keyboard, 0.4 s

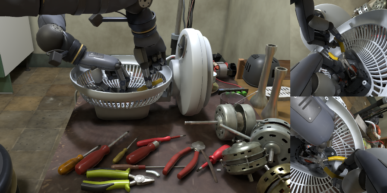R 19 296 662, 20 91 -36, 11 34 93, 0, tips 17 38 124, 17 57 125, 7 45 63, -10 43 56, -22 42 51. L -72 347 703, 32 95 4, -94 32 -8, 5, tips 14 -38 122, 24 -57 124, 6 -59 124, -10 -41 61, -21 -41 55. Camera 396, 1 45 89, 100 -2 0

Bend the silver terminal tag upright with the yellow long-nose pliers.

R> f2 w4 k1 q2 j1 thumb -1 -1 0 L> x2
